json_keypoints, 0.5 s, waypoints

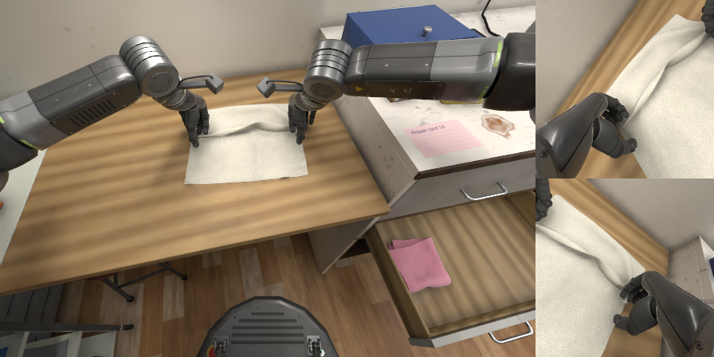R 566 -75 829, -17 -3 -98, 97 14 -17, 34, tips 15 22 124, 21 72 126, 4 71 126, -13 72 122, -28 74 109. L 561 174 826, -24 3 -97, -96 10 24, 42, tips 15 -18 125, 21 -75 126, 4 -76 125, -13 -76 122, -28 -78 109. Base. Head 0 48. Camera 147 1 1260, 55 0 -84, 0 -100 0
{"right": {"points": [586.7, -71.1, 946.9, 539.7, -78.4, 833.4, 592.5, -70.9, 824.0], "thumb": [15.1, 22.3, 124.5], "index": [20.6, 71.6, 125.9], "middle": [3.9, 71.2, 125.8], "ring": [-12.7, 71.8, 121.8], "little": [-27.7, 74.1, 109.1]}, "left": {"points": [589.6, 170.9, 942.2, 530.6, 177.1, 833.3, 590.8, 170.9, 818.2], "thumb": [14.6, -17.8, 124.7], "index": [21.1, -74.8, 125.8], "middle": [4.0, -75.6, 125.3], "ring": [-12.5, -76.2, 121.7], "little": [-27.5, -78.2, 109.3]}, "base": [0.0, 0.0, 0.000], "head": [0.000, 0.838]}

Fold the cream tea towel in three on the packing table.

{"right": {"points": [587.2, -71.6, 946.8, 539.8, -79.0, 833.5, 593.3, -71.4, 823.9], "thumb": [15.0, 22.7, 124.4], "index": [20.6, 71.5, 125.9], "middle": [3.9, 71.6, 125.8], "ring": [-12.6, 71.8, 121.7], "little": [-27.7, 73.6, 109.1]}, "left": {"points": [579.9, 170.7, 940.8, 543.0, 174.3, 824.6, 586.4, 169.7, 819.0], "thumb": [15.7, -31.8, 122.8], "index": [21.1, -63.7, 124.3], "middle": [4.0, -68.7, 125.3], "ring": [-12.5, -64.2, 121.7], "little": [-27.6, -65.9, 109.4]}, "base": [-0.1, -0.1, 0.000]}
